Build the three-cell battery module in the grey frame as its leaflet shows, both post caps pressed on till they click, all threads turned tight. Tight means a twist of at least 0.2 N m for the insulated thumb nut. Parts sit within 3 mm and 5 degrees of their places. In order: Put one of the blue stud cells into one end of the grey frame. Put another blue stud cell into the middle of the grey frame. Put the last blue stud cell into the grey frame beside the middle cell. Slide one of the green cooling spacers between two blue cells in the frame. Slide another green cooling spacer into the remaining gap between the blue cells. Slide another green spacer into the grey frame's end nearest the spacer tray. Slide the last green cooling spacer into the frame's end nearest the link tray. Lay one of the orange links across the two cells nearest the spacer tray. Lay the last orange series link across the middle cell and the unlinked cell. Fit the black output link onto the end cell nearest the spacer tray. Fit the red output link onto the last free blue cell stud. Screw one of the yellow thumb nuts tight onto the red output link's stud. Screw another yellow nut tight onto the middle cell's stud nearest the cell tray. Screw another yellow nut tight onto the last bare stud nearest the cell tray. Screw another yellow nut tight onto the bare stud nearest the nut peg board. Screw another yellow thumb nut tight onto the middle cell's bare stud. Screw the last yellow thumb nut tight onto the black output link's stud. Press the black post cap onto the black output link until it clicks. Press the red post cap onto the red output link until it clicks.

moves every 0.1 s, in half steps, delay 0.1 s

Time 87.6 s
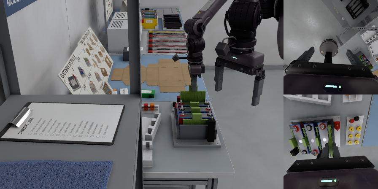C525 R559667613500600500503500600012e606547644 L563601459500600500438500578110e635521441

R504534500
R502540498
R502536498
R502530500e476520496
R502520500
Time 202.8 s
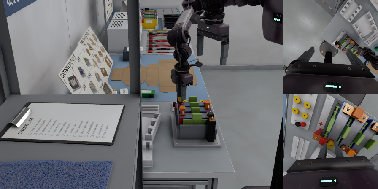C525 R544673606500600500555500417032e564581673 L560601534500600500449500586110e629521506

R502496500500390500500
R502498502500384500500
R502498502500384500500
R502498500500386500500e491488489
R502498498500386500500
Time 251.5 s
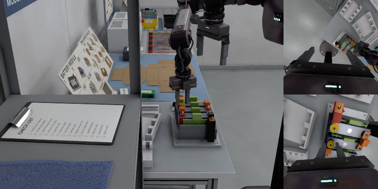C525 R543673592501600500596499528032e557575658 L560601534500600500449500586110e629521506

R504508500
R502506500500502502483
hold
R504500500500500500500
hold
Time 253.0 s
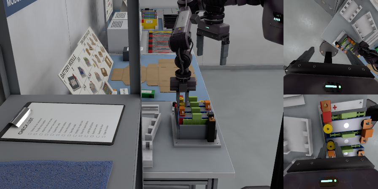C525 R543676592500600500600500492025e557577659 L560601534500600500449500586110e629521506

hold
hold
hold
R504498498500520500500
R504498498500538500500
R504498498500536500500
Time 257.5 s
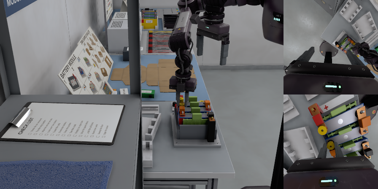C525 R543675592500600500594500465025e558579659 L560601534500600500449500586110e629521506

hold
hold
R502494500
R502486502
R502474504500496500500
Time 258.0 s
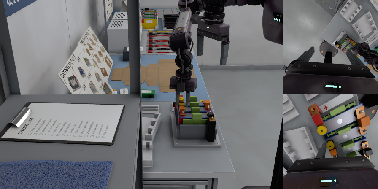C525 R544675592500600500594500465032e558579659 L560601534500600500449500586110e629521506

R505462509500486500500
R510466523500468500500
R512482541500444500500e507476533
R514494558500424500503
R515496568500410500500
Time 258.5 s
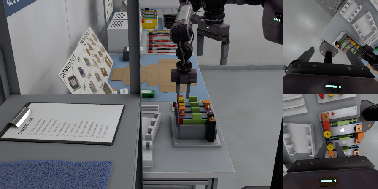C525 R545668601500600500600500506032e560573669 L560601534500600500449500586110e629521506

R519498572500402500500
R519498572500398500500
R519500572500398500500
R519500572500400500500
R519510574500398500500
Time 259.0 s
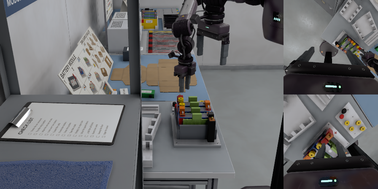C525 R549668620500600500560500580035e567569682 L560601534500600500449500586110e629521506

R517528574500398500500
R519552572500402500500
R517570568500406500500
R514572558500418502500
R510560543500440502500
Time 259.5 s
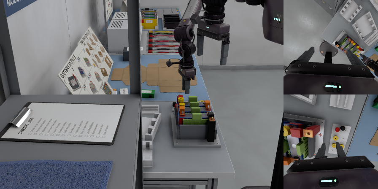C525 R553683641500600500466500594035e578567694 L560601534500600500449500586110e629521506

R507540527500462500500e494504495
R505518511500482500500e491498493
Re494500495
R504498498
hold
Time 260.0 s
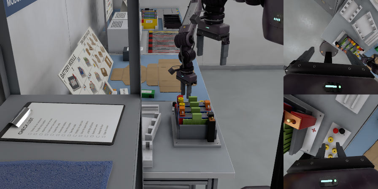C525 R554689645500600500450500586035e577567693 L560601534500600500449500586110e629521506

hold
hold
R502504500
R504510498
R504526498
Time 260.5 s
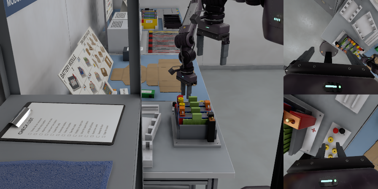C525 R554690644500600500450500587035e577568693 L560601534500600500449500586110e629521506

R504540498
R502546498
R502544500
R504530500
R504512500498498502500
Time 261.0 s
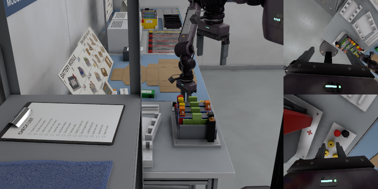C525 R554702644500600501450500587035e573573688 L560601534500600500449500586110e629521506

R504502500
R502500500500500500500
R502498498
R502498498500500500480
hold
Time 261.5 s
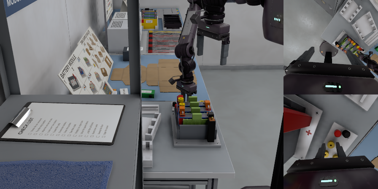C525 R555702644500600500450500586035e573573687 L560601534500600500449500586110e629521506

hold
hold
hold
R502498498
hold
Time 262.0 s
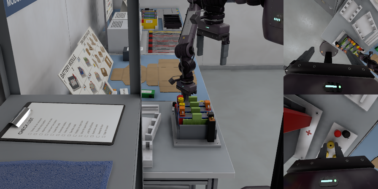C525 R555702644500600500449500586025e573573687 L560601534500600500449500586110e629521506

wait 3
R502494500
R502484500
R502462498
R504440498500498500500
R501418490500490500500
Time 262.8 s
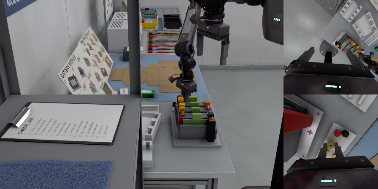C525 R554697644500600500449500586025e575570691 L560601534500600500449500586110e629521506

R499402474500478500500
R493398447502456500500
R488404420502434500500
R484424398502416500500
R481448388502406498500e431504427
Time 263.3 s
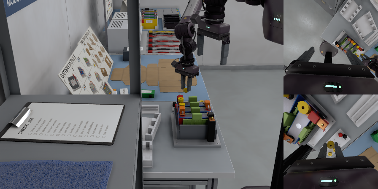C525 R552673633499600499424500565025e576565693 L560601534500600500449500586110e629521506

R479470383500402498500e427500408
R481488384500402500500
R483496384500402500500
R483496386498404500500
R484496394498410502500
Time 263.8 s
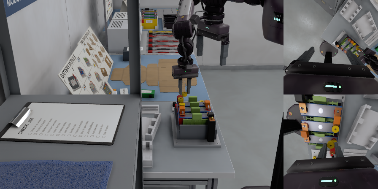C525 R546666601501600500403501477025e558567667 L560601534500600500449500586110e629521506

R487500406500420502500
R491508431500440502500
R494516457498462500500
R498514482498482500500
R502508496
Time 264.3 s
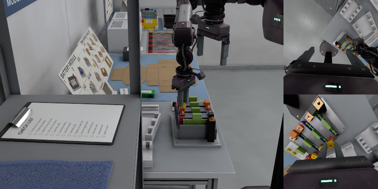C525 R542668579500600500437500422025e553568646 L560601534500600500449500586110e629521506

hold
R504500500
hold
hold
R502502498502500500500
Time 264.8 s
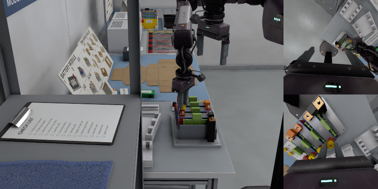C525 R542669579500600499439500421025e553568645 L560601534500600500449500586110e629521506

R502504498
R504506500
R504508500
R504508500
R502506500
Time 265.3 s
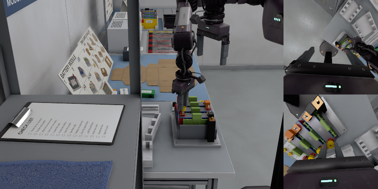C525 R542671578500600500439500421025e553569644 L560601534500600500449500586110e629521506

R502506500
R504506498
hold
R502500500
hold
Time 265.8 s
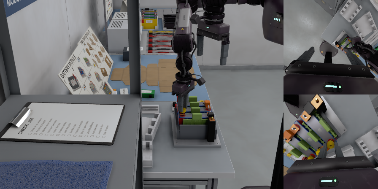C525 R542673578500600500439500421025e553570643 L560601534500600500449500586110e629521506

hold
R504500500500550502500
R504500500500598502500e502516498
R504500500500614500500
R504500500500616500500
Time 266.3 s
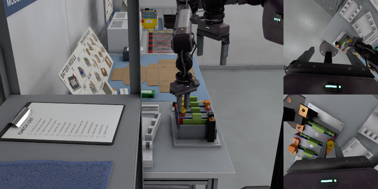C525 R542673578500600500409500458025e553572644 L560601534500600500449500586110e629521506

R504500498500616502500
R504500498500616502500
R506500499500616500500
R506500499500616500500
R506500499500616500500
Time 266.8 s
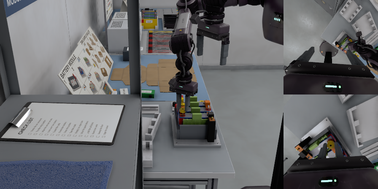C525 R543673578500600500422500563025e555578646 L560601534500600500449500586110e629521506

R504500498500616500500e501504494
R504500498500616500500
R504500498500616500500e499500492
R504500498500616500500e499500492
R504500496500616500500e499500492
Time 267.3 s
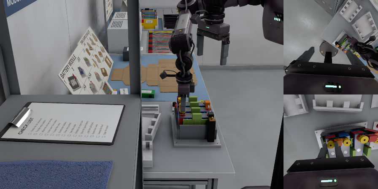C525 R543673578500600500533500594025e555580647 L560601534500600500449500586110e629521506

R504500496500614500500e499500490
R504500496500614500500
R504500498500616500500e499502492
R504500498500616500500
R502500498500614500500e499500492
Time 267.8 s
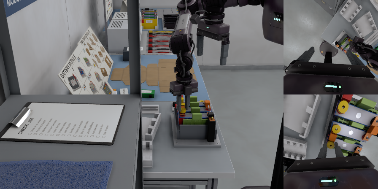C525 R542673578500600500599500512025e555580647 L560601534500600500449500586110e629521506

R502500498500614500500e499498492
R502500498500616500500e501504492
R502500498500612500510e500502496
R502500498500590500507
R502500498500556500500
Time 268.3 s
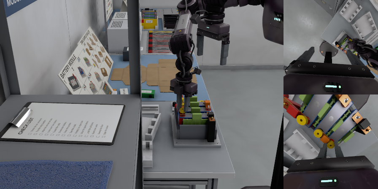C525 R542673578500600500562500421025e555580646 L560601534500600500449500586110e629521506

R504500498500486500500
R506498501500418500500e495482493
R504496500498388500500
R502496500500384500500
R502496500500384500500
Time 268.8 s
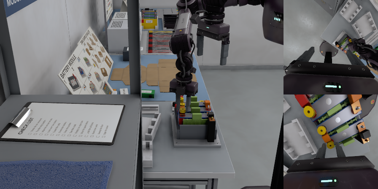C525 R542673578500600500594500465032e555578646 L560601534500600500449500586110e629521506

R504498498500384500500e493476487
R504498500500386500500
R502498498500386500500
R502498500500386500500
R502498500500384500500e495476485
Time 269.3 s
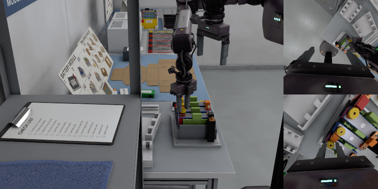C525 R542673578500600500565500576032e553571644 L560601534500600500449500586110e629521506

R504498500500384500500
R502496498498386502500
R504498498498386500500e496476482
R504498500500384500500
R502496500500384500500
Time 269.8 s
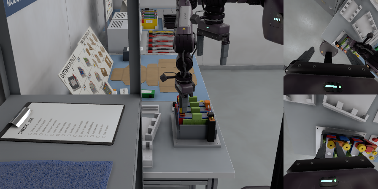C525 R543673578501600500471500596032e552565641 L560601534500600500449500586110e629521506

R502498500500384500500
R504500500500386500500
R504498500500386500500
R502498500500386500500e500486482
R502498500500384500500e499496490
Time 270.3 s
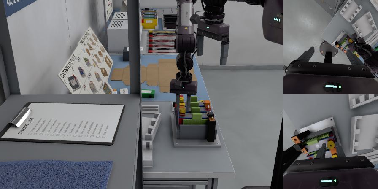C525 R543673578500600500401500516032e552559637 L560601534500600500449500586110e629521506

R502498500500384500500e499500494
R504498500500390500483e498502496
R504498500500410500500
R504498500500436500500
R504498498500466500500
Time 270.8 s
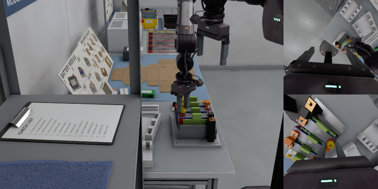C525 R543673578500600500431500427032e552557636 L560601534500600500449500586110e629521506

R502498498
R502498500500498500500
hold
hold
hold
R502498500500550500500
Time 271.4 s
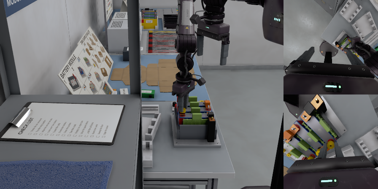C525 R543673578500600500439500421024e552556635 L560601534500600500449500586110e629521506

R502498500500600500500
R504498500500614500500
R504498500500614500500
R504498500500616500500
R504498500500616500500
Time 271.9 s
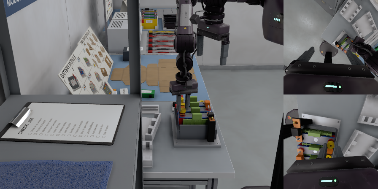C525 R543673578500600500400500491024e552563640 L560601534500600500449500586110e629521506

R504498500500616500500
R504498500500614500500
R504498498500614500500e502520498
R504498498500616500500
R504498498500616500500
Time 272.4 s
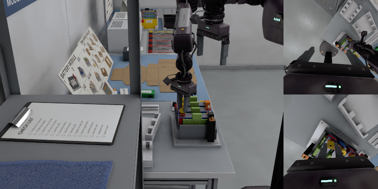C525 R542673578500600500447500585024e553570643 L560601534500600500449500586110e629521506

R504498498500614500500
R504498498500614500500
R504498498500616500500
R504498498500616500500e504518496
R504498498500614500500
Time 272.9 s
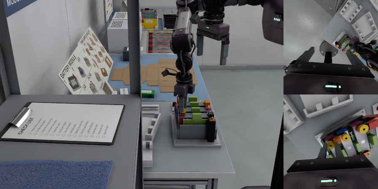C525 R542673578500600500562500578024e554577646 L560601534500600500449500586110e629521506

R504498498500614500500
R504498498500616500500
R504498498500616500500e499500492
R504498498498616500500
R504498498498616500500e499500494
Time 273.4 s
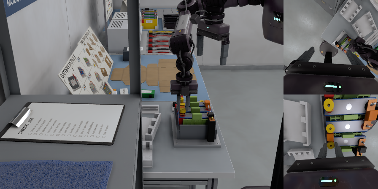C525 R542673578499600500598501479024e555580647 L560601534500600500449500586110e629521506

R504498498500610500510
R504498498500590500508e501506494
R504498498500558500500
R502498500500486500500
R502498500500418500500
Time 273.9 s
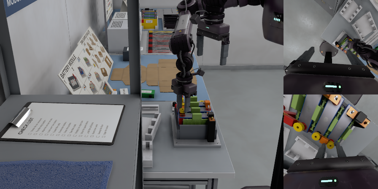C525 R543673578500600500555501416032e555581646 L560601534500600500449500586110e629521506

R502496500500388500500
R504496500500384500500e493476489
R502498500500386500500
R502498498500384500500
R504498498500384500500
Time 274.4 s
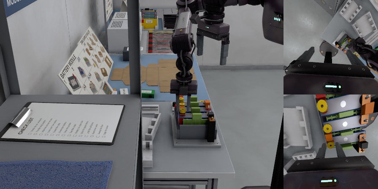C525 R542673578500600500600500497032e554576645 L560601534500600500449500586110e629521506

R504498500500386500500e493476485
R504498500500386500500
R502498500500386500500
R502498500500384500500
R502498498500384500500
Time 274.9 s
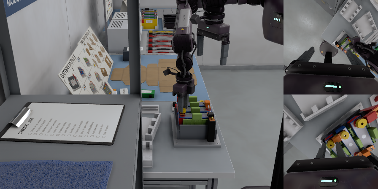C525 R543673578500600500547500588032e553570643 L560601534500600500449500586110e629521506

R504498500500384500500e496476480
R504498500498386500500
R502496500498386500500
R504498500500384502500e498474480
R504498500500384502500
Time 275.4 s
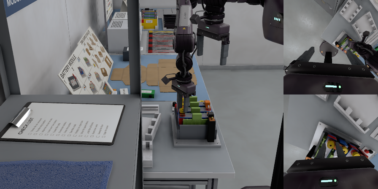C525 R543673578501600500441501581032e552564640 L560601534500600500449500586110e629521506

R502498500500386500500
R502498500500386500500e500486484
R502498498500386500500e499492486
R504498500500386500500e501500490 Le496506504
R504498500500388500482e500508496
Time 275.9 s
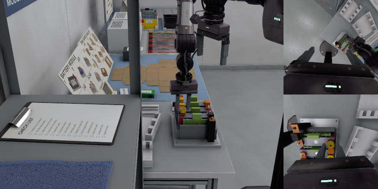C525 R543673578500600500401500483032e552558636 L560601534500600500449500586110e629521506

R504498500500410500500
R502498500500436500500
R502498498500466500500
R504498500500488500500
hold
